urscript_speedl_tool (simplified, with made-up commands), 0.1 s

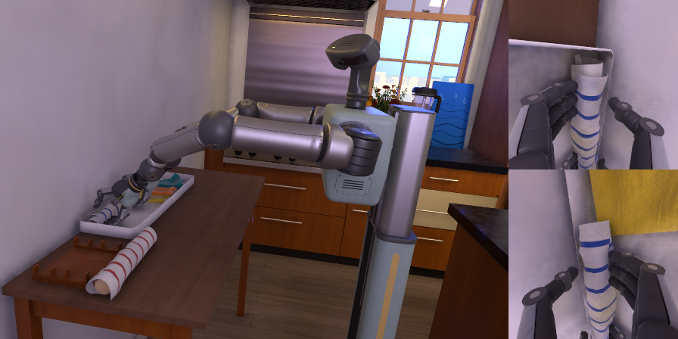R -433 499 1300, -68 72 10, 72 69 -9, 46, tips 0 -32 145, 23 31 147, 0 31 146, -23 31 147. L -456 498 1128, -69 72 10, -71 -70 10, 47, tips 0 33 145, 23 -31 147, 0 -32 147, -23 -31 147. Base. Camera 545, 2 27 96, 100 -8 0

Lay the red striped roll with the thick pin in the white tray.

right: speedl(in_tool([0.000, 0.000, 0.000, 0.00, 0.00, 0.00]), a=5)
right: rq_move(161)
right: set_thumb([0.000, 0.000, 0.000])
right: set_index([0.000, 0.000, 0.000])
right: set_middle([0.000, 0.000, 0.000])
right: set_ring([0.000, 0.000, 0.000])
left: speedl(in_tool([-0.004, -0.008, -0.007, 0.00, 0.00, 0.00]), a=5)
left: rq_move(159)
left: set_thumb([0.000, 0.000, 0.000])
left: set_index([0.000, 0.000, 0.000])
left: set_middle([0.000, 0.000, 0.000])
left: set_ring([0.000, 0.000, 0.000])
set_base([0.000, 0.000, 0.00])
